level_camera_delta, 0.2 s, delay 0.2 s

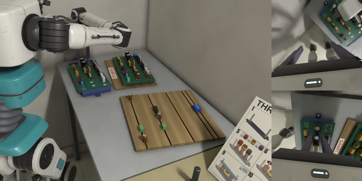R -263 586 1179, 0 100 0, 94 0 35, 36. L -433 467 1078, 0 100 0, 97 0 -23, 128. Base. Camera 643, 2 54 84, 100 -3 0

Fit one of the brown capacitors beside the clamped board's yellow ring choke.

R512468487500501500500 L500500500
